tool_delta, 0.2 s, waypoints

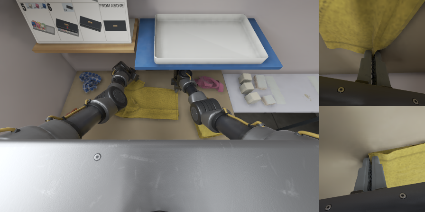R 123 746 492, 0 100 -4, -4 -4 -100, 3. L -173 743 600, 28 88 38, -84 3 54, 4. Base. Head 0 64. Camera 1520, 0 90 44, 100 0 0

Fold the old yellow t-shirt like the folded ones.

R501503503499500500502 L502496503501500501502 B500500500 E500500
